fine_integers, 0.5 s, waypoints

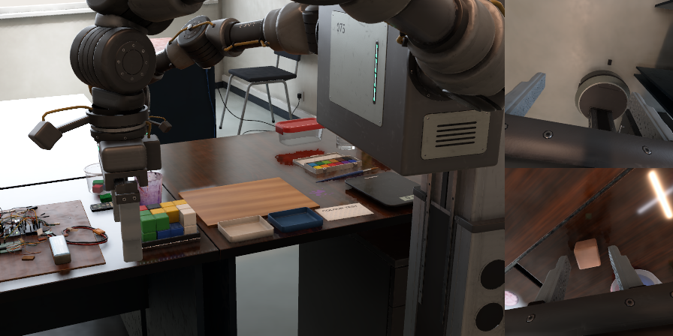R 433 -745 38, 0 0 -100, 30 95 0, 52. L 560 271 303, 0 0 -100, 0 -100 0, 110. Base. Camera 615 999 621, -27 -91 -32, -96 29 -1
43254,-74488,3811,4717,31016,-9,5172,56029,27145,30294,31415,0,0,11000,0,0,0

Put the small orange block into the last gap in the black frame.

43206,-74522,3778,4722,31012,-19,1250,56033,27140,30286,31414,0,0,11000,-1,0,0
